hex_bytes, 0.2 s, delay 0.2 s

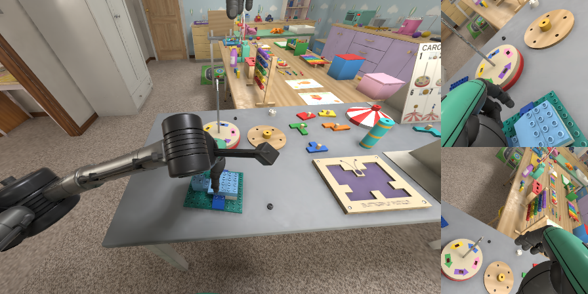R 20 9 329, 0 100 0, 8 0 100, 96, tips 15 -12 123, 21 106 124, 4 106 125, -13 107 122, -28 104 102. L -12 322 233, 3 100 0, -12 0 -99, 51, tips 14 -1 124, 15 -90 125, 6 -44 66, -10 -42 58, -22 -40 53. Base. Head 5 28. Camera 403, -2 70 71, 100 2 0

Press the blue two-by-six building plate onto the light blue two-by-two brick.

8008008008008008000008008008008008008008008008008008008008008008007F98067F58008008007428008008008008008008008018188008008008037FB80F800800800800800
